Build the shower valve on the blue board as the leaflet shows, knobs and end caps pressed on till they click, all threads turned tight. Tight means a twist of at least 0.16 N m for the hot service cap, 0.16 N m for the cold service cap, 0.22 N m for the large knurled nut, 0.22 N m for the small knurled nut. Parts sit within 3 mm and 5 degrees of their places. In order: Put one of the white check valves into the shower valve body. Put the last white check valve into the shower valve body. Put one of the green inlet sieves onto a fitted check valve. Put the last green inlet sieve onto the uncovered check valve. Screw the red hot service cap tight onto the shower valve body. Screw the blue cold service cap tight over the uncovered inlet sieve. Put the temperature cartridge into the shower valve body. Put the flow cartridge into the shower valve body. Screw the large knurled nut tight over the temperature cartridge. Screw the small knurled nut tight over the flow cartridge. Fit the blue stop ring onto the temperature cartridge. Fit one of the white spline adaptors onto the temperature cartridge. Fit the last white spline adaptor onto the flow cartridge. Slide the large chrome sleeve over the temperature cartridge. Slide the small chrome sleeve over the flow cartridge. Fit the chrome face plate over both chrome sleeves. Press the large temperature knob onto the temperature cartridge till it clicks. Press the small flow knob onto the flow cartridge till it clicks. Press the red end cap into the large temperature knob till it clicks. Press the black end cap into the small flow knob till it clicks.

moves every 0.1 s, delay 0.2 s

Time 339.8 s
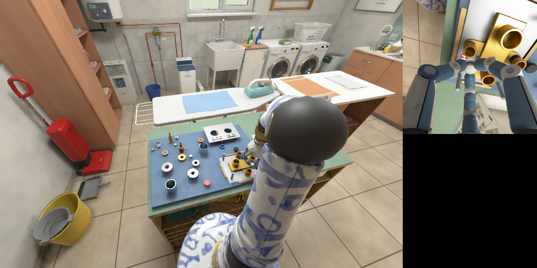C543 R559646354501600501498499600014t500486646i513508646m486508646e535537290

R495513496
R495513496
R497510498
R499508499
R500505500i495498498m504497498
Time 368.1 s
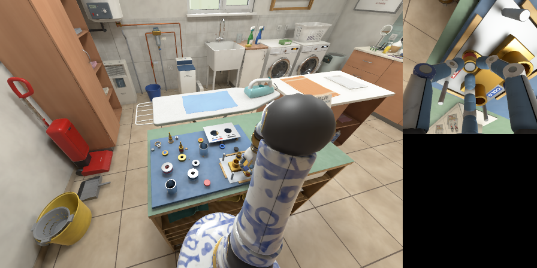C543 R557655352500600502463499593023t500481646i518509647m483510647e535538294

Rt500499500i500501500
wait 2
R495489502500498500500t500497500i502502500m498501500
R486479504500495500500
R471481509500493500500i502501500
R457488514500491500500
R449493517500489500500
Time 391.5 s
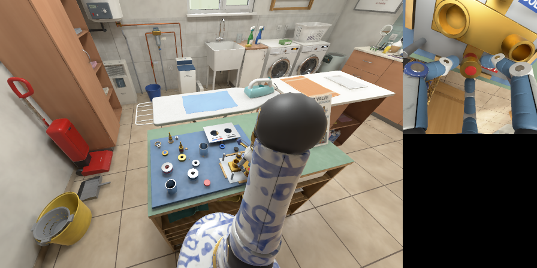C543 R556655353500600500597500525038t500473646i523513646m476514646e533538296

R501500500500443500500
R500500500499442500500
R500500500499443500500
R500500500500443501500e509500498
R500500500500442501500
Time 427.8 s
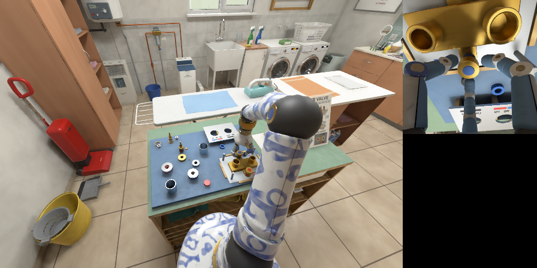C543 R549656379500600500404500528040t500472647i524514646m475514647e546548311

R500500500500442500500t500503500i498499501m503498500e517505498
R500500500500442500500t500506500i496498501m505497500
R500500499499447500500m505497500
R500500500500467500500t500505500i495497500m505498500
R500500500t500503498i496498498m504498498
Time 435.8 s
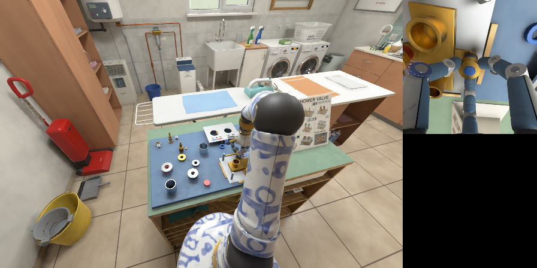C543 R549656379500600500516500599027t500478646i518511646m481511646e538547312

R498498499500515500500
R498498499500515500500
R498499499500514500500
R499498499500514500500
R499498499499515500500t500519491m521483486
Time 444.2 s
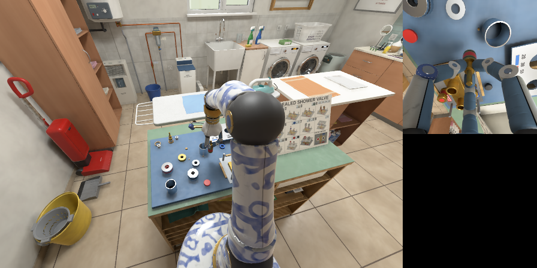C543 R513637375499600500550500586011t500486645i511506646m488507645e523540301

R546495482499510499500
R545497483499509500500
R534502486499507500500t500508496i490493494m511493494
R523505491500505499500
R512504496500503499500
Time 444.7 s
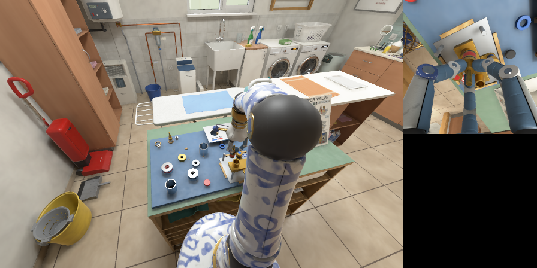C543 R538634365499600500565500576011t500486645i511506646m488507645e529537291

hold
hold
hold
R495506501499500500500
R492513503
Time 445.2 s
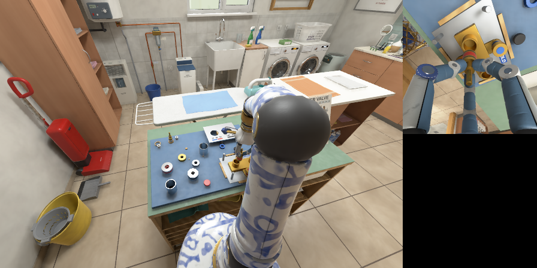C543 R545636362500600500569500572011t500486645i511506646m488506645e530537291

R494511503
R498505501500500500500
R500502499
hold
hold
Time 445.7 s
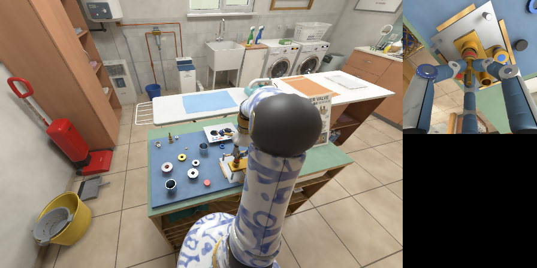C543 R542640363500600499569501572011t500486645i511506646m488506645e530538294

hold
R500500500
R500503500
R500505500
R500505500
R500504500
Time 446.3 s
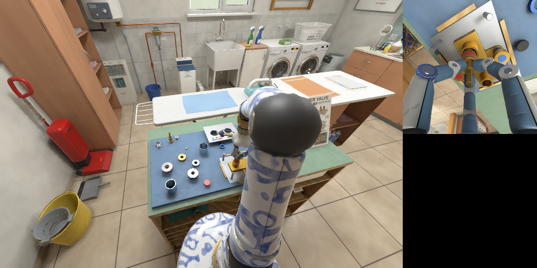C543 R542641363500600499569501572011t500486645i511506646m488506645e530538294

R500504500
R500505500
R500505500
R500505500
R500505500
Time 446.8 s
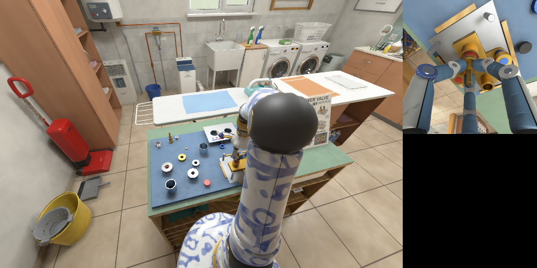C543 R542644363500600499569501572011t500486645i511506646m488506645e530538296

R500505500
R500505500
R500504500
R500504500
R500504500t500504498i495496497m505496497
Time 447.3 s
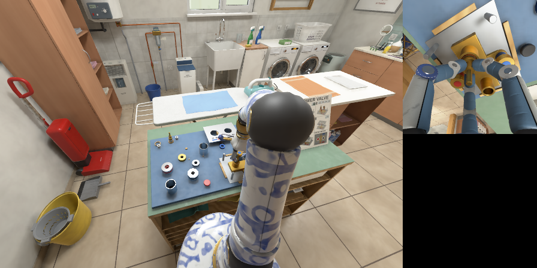C543 R542647363500600499569501572011t500486645i511506646m488506645e530539297

Rt500501500i499500500m501500500
Rt500499500i501501500m499501500
Rt500499500i501501500m499501500
Rt500498500i502501500m498501500
Rt500498500i502501500m498501500
Rt500498500
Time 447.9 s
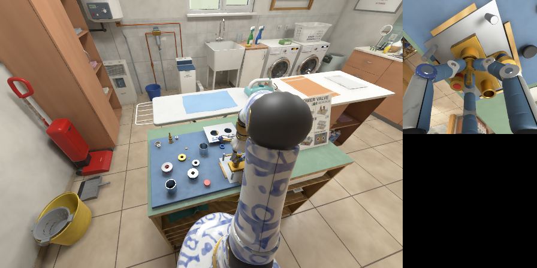C543 R542649363500600499569501572015t500484646i513507646m486507646e530539298

Ri503502500m498501500
Rt500498500m498502500
hold
Rt500498501i502502501m498501501
Rm499501501
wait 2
R500488499
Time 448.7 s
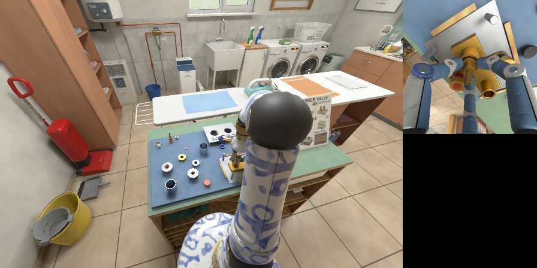C543 R542649363500600499569501572025t500480647i517510647m482510647e530539298

R499475500t500498500i502501500m498501500
R491468504500497500500
R481468510500495501500
R469479516501493501500
R460493521501492500500
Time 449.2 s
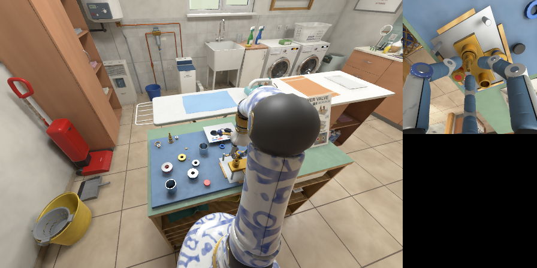C543 R538636365500600500566501575029t500478647i519511647m481511647e529537293

R455501524501491500500
R454504524501491501500
R456504523501491501500
R455505524502491501500
R455505524502491501500
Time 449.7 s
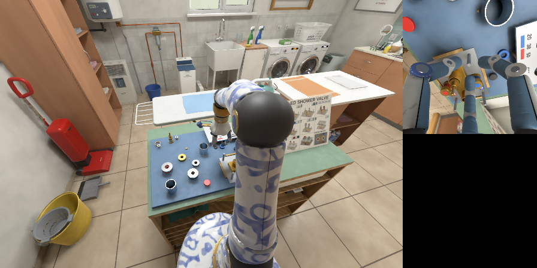C543 R517635376499600501554500584029t500478647i519511647m481511647e524540300

R456504523502491501500
R456504523502491501500
R456505523502491501500
R455505524502491500500
R455505524502491500500
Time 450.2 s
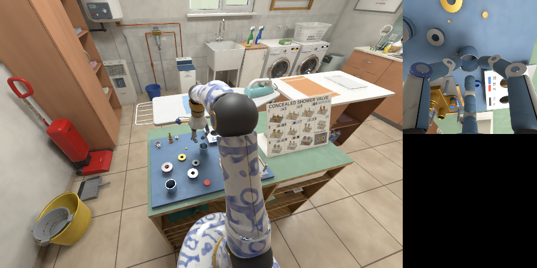C543 R491638390498600503539498592029t500478647i520511647m481511647e516548312

R455505523502491501500
R455504523502491501500
R455504524502491501500
R456505523502491501500
R465504519502493500500
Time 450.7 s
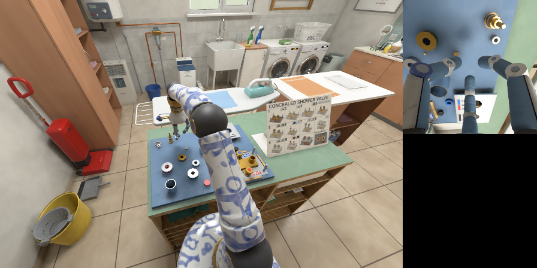C543 R466640403497600504522496597029t500478647i520511647m481511647e504562326

R476502513502495500500
R488501507
hold
hold
R500500500
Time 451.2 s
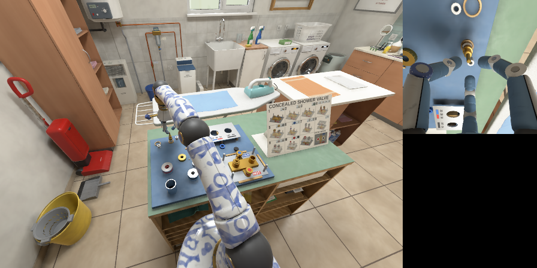C543 R452642410497600506513494599029t500478647i520511647m481511647e494580335

R500501500
R500508500
R500515500
R500519500
R500520500
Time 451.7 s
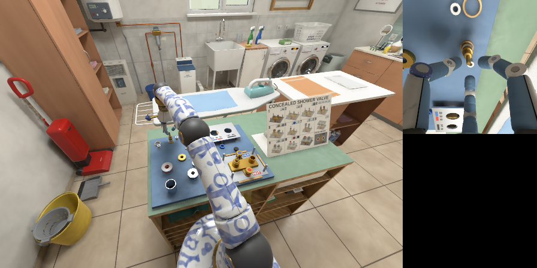C543 R452644410497600506513494599029t500478647i520511647m481511647e494580335

R500518500
R500514500
R500508500
R500504500
R500502500
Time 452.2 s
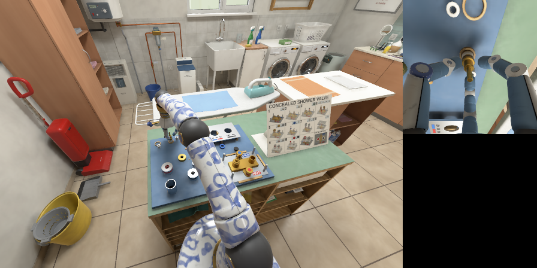C543 R452654410497600506513494599029t500478647i520511647m481511647e494581335

hold
hold
Rt500503500i497498500m503498500
Rt500509500i492496500m508495500
Ri493496500m506496500
Rt500505498i494496497m506497497
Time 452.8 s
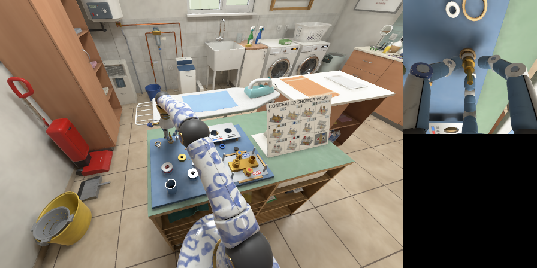C543 R452655410497600506513494599026t500479647i518511647m482511647e494581335

Rt500508496i489493494m511494494
Rt500509495i488493493m512493493
Rt500509496i489495495m511493495
hold
Rt500509496i490495495
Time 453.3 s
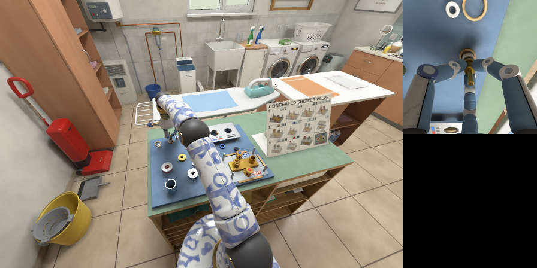C543 R452655410497600506513494599011t500486646i511506645m488507645e494581335

Rm511493494
Ri489494494
R500497500t500510496m512492493
R501486499500501500500
R505475498500503500500
R519470493499506500500
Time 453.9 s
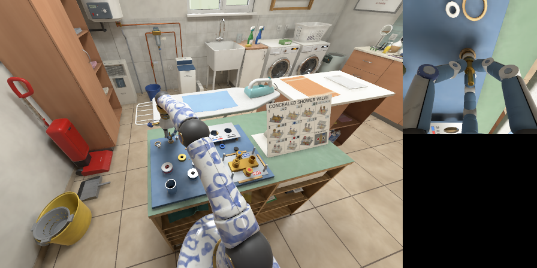C543 R452654410497600506513494599011t500486646i511506645m488507646e494581335

R534472488499509500500
R545480484500510500500e529458481
R549488481500510500500e530460479
R550493481499509500500
R549495481499510499500
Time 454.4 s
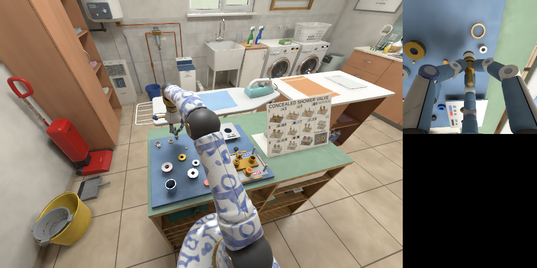C543 R465641405497600507525494597011t500487646i511506645m488507646e502566329

R550496481499510499500
R550495481499510500500
R550495481499510500500
R550495482499510499500
R550495482499510499500
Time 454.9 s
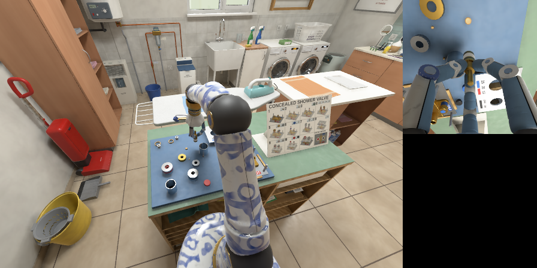C543 R493639395498600507543494590011t500487646i511506645m488507646e516550316

R549496482499510499500t500510495m512491493
R549496482499509500500
R549496482499509500500
R550495482499510499500
R549495482500510499500
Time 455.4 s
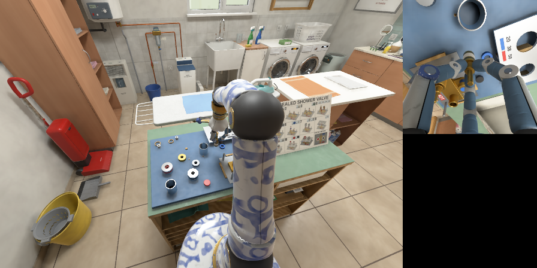C543 R521636385499600507559495581011t500487646i511506645m488507646e525542305

R548496482500510500500
R548496482500510500500
R550497482499510499500
R547499483499509499500
R537503486500507499500
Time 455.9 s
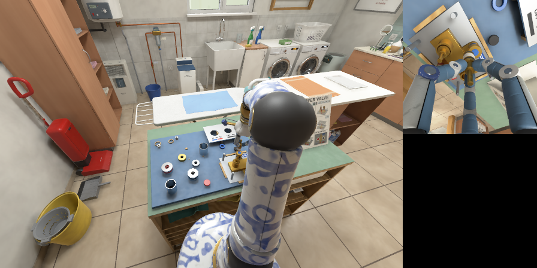C543 R549634374501600507573495568011t500487646i511506645m488507646e531539297

R526506490500506499500
R513504495
Rm511490493
hold
hold
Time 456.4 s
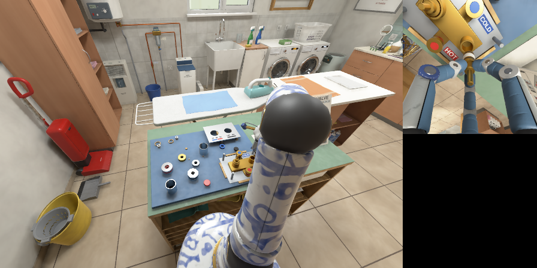C543 R567636368502600506581495558011t500487646i511506645m488507646e535539296

hold
R495506503498500500500
R491512505497500501500
R493510504
R497505501499500500500
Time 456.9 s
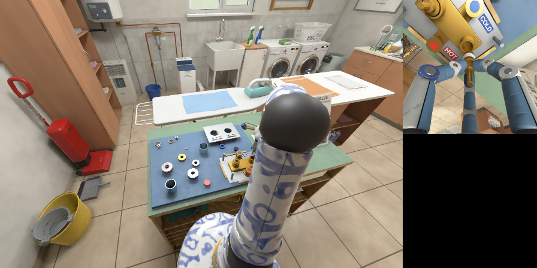C543 R566637368502600505581495558011t500487646i511506645m488506646e535539298

R500502499
hold
R500500500
hold
hold
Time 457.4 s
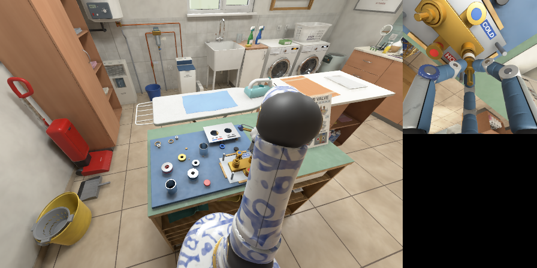C543 R564640369502600503581497558011t500487646i511506645m488506646e535540300

R500501500
R500503499
R500505499
R500505500
R500504500t500511494i490494495
R500504500
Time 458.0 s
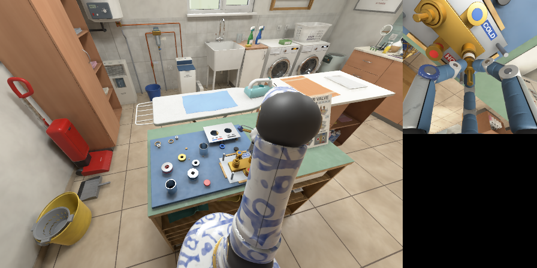C543 R564642369502600503581497558011t500487646i511506645m488506646e535541301

R500504500
R500504500
R500504500
R500504500
R500504500
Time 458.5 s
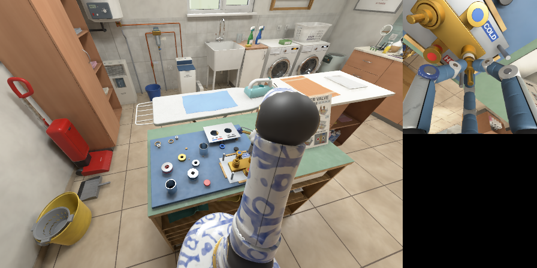C543 R564645369502600503581497558011t500487646i511506646m488506646e535541302

R500504500
R500505500
R500505500
R500504500
R499503500t500508496i493495496m509493495
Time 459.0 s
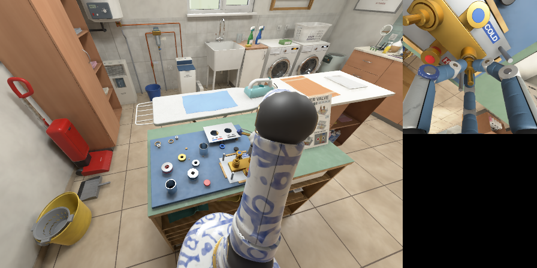C543 R564647369502600503581497558011t500487646i511506646m488506646e536542303

R499502500t500503499i497498499m503497499
Rt500499500i501500500m499500500
Rt500499500i501501500m499501500
R500500500t500498500i502501500m499501500
Rt500498500i502501500m498501500
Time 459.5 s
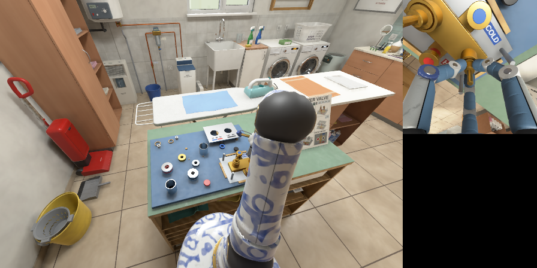C543 R564649369502600503581497558013t500485647i512507646m487507647e536542304

Rt500496500i504502500m497502500
hold
hold
Ri502501500
Rt500499500
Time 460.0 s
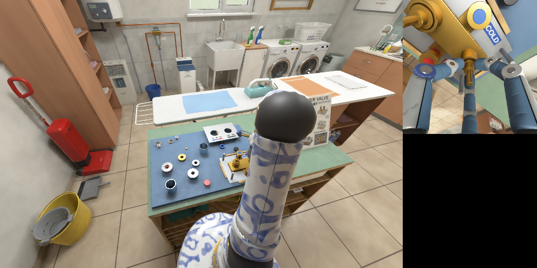C543 R564649369502600503581497558021t500481647i515509646m484509647e536542304

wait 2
R500486500
R499472500t500497500i503502501m497502500
R491464500500496500500t500492500i508504501m493505500
R480464502499491500500t500487500i512507500m488507500
R464479504499488500500t500487500i512507500m488507500
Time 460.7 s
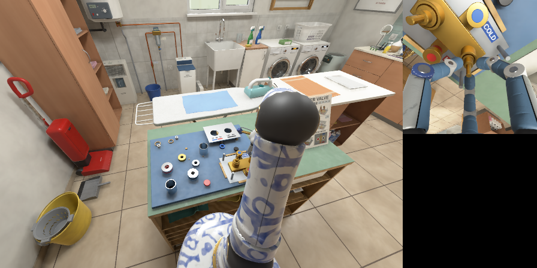C543 R563641369502600503581496559027t500478647i518510646m482510647e534540299

R452499505499487500500
R448510505499486500500
R448515505499486500500
R449516505499486500500
R449516505499486501500
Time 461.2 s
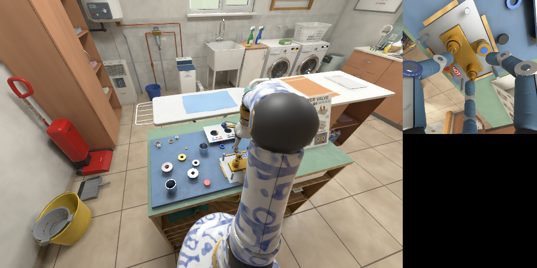C543 R543635371502600502566497575056t500464647i531518647m469518647e530538296

R449516505500486501500
R450516506500487501500
R448516506499486501500
R449515505499486501500
R450515505500486501500
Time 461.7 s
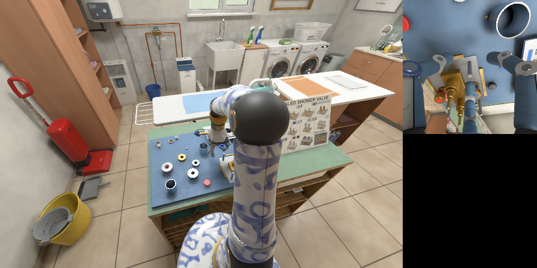C543 R514644374501600501544498590057t500464647i531518647m469518647e523541303

R449516505500486501500
R448516506500486501500
R450515505500487501500
R460512504500489501500
R471509503501492501500
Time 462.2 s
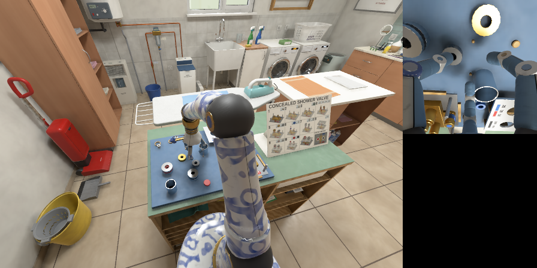C543 R485653377501600500518500598057t500464647i531518647m469518647e512548313

R485504501501496501500
hold
R501500500
R501500500500500500500
R500501500
